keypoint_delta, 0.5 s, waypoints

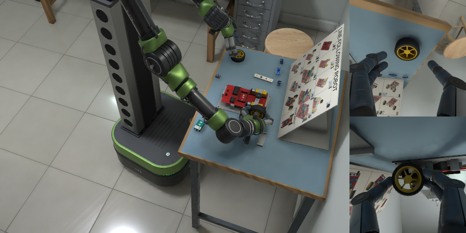R 271 1216 921, 30 49 82, -94 -1 35, 56, tips 0 -36 144, 12 36 146, -12 36 146. L 221 1192 1286, 39 91 -10, 23 0 97, 83, tips 0 51 146, 12 -49 147, -12 -49 147. Base. Camera 2059, -4 80 60, 100 5 0

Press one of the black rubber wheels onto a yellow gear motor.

R500499499517500494483500507t500489501i500511500m500511500 L500500500501500505499500496t500500500i500500501m500500500
